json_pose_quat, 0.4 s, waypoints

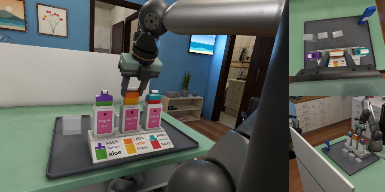R 345 -54 179, 47 -10 -88, -22 -98 0, 46. Base. Camera -59 220 277, 76 -61 -22, -61 -79 9
{"arm": {"position": [0.345, -0.054, 0.179], "rotation": [0.026, 0.963, -0.105, 0.248], "gripper": 0.046}, "base": [0.000, 0.000, 0.000]}

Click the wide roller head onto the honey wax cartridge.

{"arm": {"position": [0.345, -0.054, 0.170], "rotation": [0.025, 0.963, -0.105, 0.249], "gripper": 0.035}}
